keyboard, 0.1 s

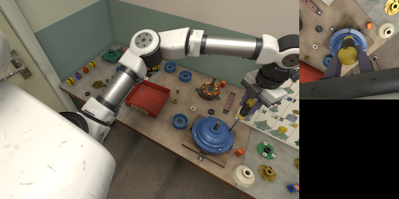R 337 469 350, -1 100 0, 41 1 -91, 30. Base. Camera 1499, 0 77 63, 100 1 0

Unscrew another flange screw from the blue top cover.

> q12 x10
